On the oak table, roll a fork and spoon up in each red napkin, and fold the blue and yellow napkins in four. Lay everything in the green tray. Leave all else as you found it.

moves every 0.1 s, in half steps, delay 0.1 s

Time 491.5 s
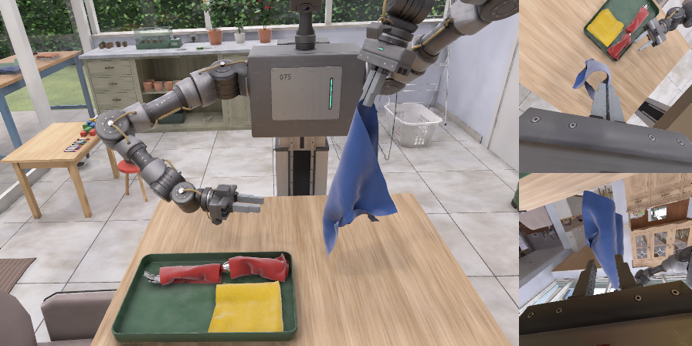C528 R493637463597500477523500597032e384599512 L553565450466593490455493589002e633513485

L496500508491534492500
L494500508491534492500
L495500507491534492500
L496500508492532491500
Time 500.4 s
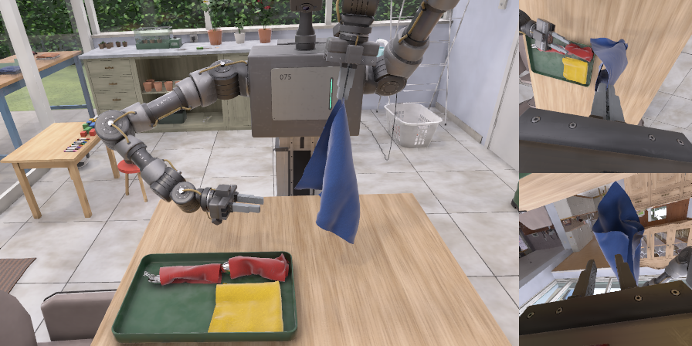C528 R493637463597500477523500597032e384599512 L543566466487599496599513498002e613496496

hold
hold
hold
hold
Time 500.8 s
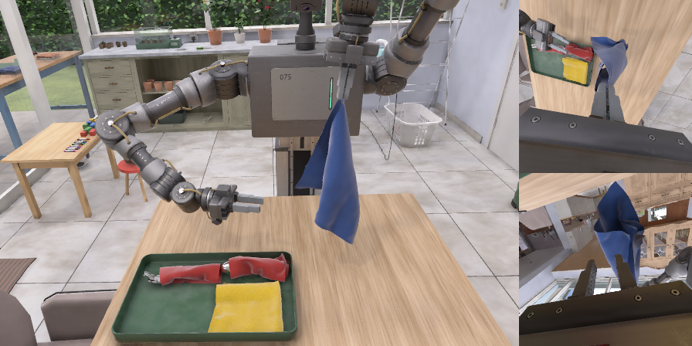C528 R493637463597500477523500597032e384599512 L543566466487599496599513498002e613496496

hold
hold
hold
hold
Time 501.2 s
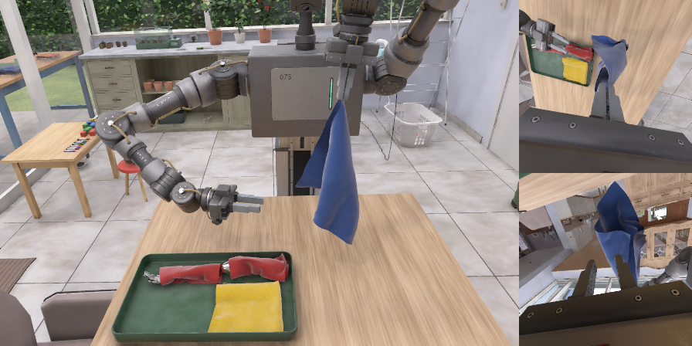C528 R493637463597500477523500597032e384599512 L543566466487599496599513498002e613496496

hold
hold
hold
hold
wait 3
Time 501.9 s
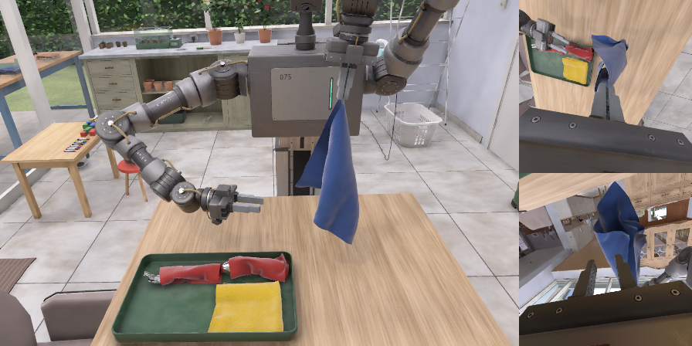C528 R493637463597500477523500597032e384599512 L543566466487599496599513498002e613496496

hold
hold
hold
hold
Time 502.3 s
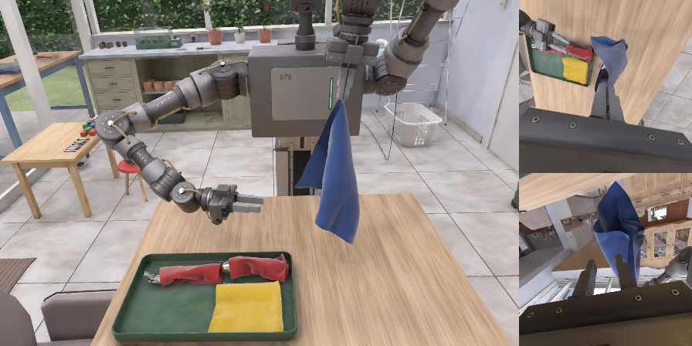C528 R493637463597500477523500597032e384599512 L543566466487599496599513498002e613496496

hold
hold
hold
hold
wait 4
